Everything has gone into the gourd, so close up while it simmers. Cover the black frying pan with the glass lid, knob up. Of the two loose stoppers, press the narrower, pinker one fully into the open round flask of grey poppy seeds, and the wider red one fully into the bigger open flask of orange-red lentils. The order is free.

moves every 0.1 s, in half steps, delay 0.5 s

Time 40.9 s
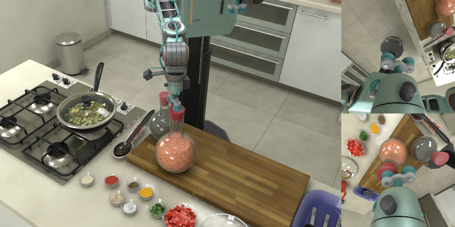C539 R511678475500600500462500593040e501621558 L568629551500600499402500478040e597576626

R493450555
R494464542
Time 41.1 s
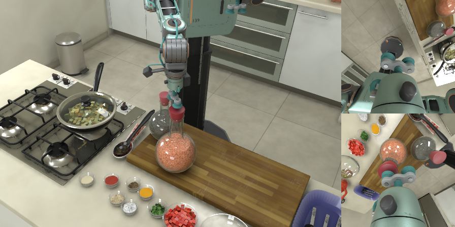C539 R511674476500600500462500593040e501619559 L568629551500600499402500478040e597576626

R498482523
hold
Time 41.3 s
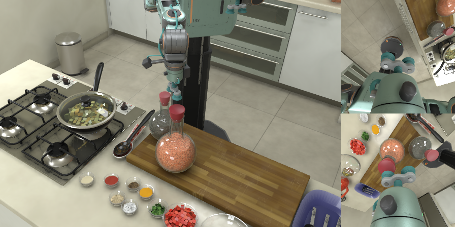C539 R511668479500600500462500593040e501613562 L568629551500600499402500478040e597576626

hold
R501502497500500500500
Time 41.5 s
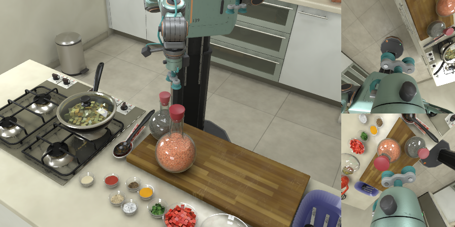C539 R510660486500600499462500593040e499600570 L568629551500600499402500478040e597576626

hold
R499498503
